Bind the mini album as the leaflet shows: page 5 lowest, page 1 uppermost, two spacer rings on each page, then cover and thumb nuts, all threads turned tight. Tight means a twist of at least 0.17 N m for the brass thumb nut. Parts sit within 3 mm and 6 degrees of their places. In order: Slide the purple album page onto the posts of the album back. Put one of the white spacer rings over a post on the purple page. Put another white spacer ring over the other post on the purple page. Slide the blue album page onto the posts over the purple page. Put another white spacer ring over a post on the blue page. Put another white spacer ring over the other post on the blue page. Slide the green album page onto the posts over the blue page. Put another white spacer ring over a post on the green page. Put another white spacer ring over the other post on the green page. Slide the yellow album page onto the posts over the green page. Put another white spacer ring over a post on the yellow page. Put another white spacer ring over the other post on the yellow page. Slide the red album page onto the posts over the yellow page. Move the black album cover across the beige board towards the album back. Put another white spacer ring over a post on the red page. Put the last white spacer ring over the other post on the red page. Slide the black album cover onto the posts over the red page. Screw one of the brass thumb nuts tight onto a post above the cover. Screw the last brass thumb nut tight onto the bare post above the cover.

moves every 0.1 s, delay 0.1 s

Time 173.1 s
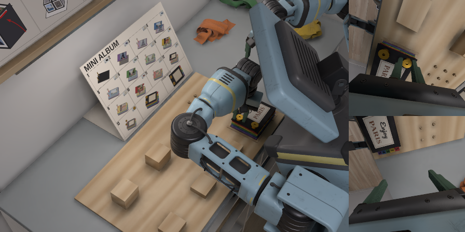C549 R572767543500600501418500557110e645721569 L552789499500600500411500546022e506735438

hold
hold
L501500500501480500510
L500500500501459500508e500497500
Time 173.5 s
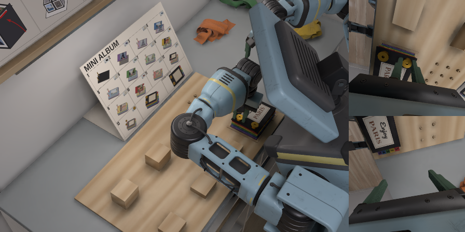C549 R572767543500600501418500557110e645721569 L552789499500600500410500544024e506735438

L499500500501451500500
L500500500501451500500
L500500500501451500500e501497501
L500500500501451500500
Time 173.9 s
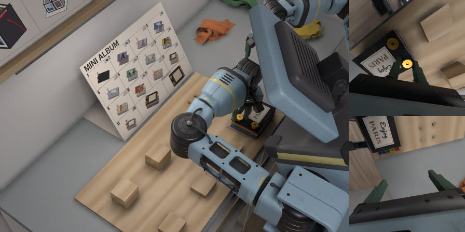C549 R572767543500600501418500557110e645721569 L552789499500600500407500464030e506734438

L500500500501451500500
L500500499501451499500e500498500
L500500500501451499500
L500499500501458500482
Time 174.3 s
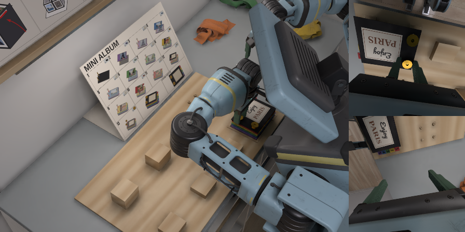C549 R572767543500600501418500557110e645721569 L552789499500600500448500414030e506733438

L500500500500492500500
L501500500499528500500e502498502
L500500501499544500500
L500500501500544500500
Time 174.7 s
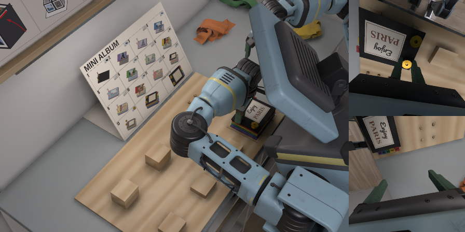C549 R572767543500600501418500557110e645721569 L552789499500600500445500416023e506733438

L501501500500528500500
hold
L501500501
hold
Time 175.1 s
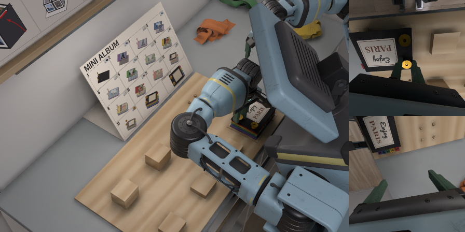C549 R572767543500600501418500557110e645721569 L552789499500600500421500438023e506734438

L501500501500501500514
L501500501500499500500
L501500501500497500500
hold
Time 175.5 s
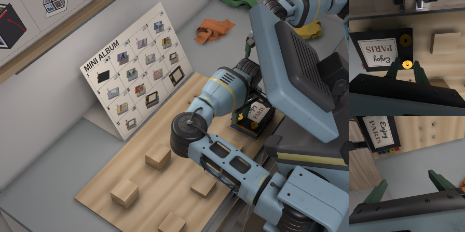C549 R573767543500600501418500557110e645721569 L552789499500600500422500437037e506734438

hold
L500492500
L500482500
L499468499500499500500e500479497
